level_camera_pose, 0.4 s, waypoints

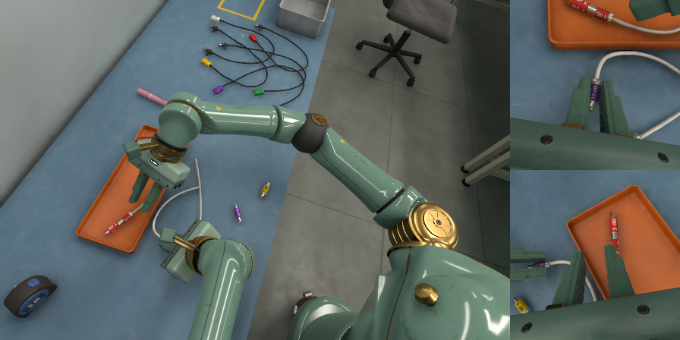R -141 624 261, -39 74 -55, -82 -2 57, 22. L -81 671 193, -59 72 37, 53 0 85, 12. Camera 706, 14 86 50, 99 -16 0
R465656315461574445418498557022 L480668298441572537553500585012

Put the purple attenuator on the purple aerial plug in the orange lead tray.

R479648319480576438404499529046 L480652296441571537549495587000
